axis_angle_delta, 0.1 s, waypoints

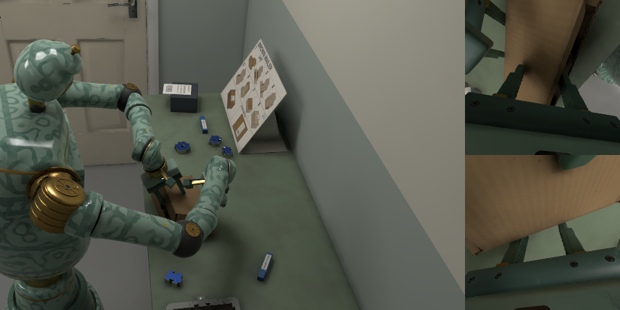R 525 -22 55, 0 33 -94, 1 94 33, 51. L 412 3 104, 37 -1 -93, -93 2 -37, 58. Base. Camera 18 -1159 1245, 35 70 -62, 92 -40 8

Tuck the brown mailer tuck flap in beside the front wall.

right position: -0.1 0.0 -0.1; rotation: 0.10 0.95 0.31 0.2
left position: -0.5 0.0 -0.8; rotation: 0.22 0.38 0.90 0.7; gripper: 6.2
base: -0.1 0.0 0.0
